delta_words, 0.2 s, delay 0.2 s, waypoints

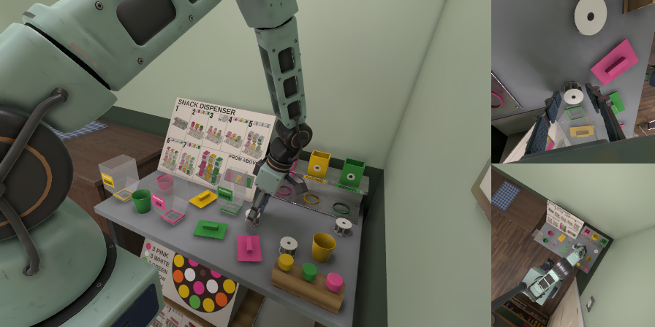R 55 464 556, -23 97 12, -45 0 -89, 60. Base. Camera 506, 2 48 88, 100 -5 0

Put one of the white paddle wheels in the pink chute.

R left 1 down 11 away 1 tipaway 0 B500500500
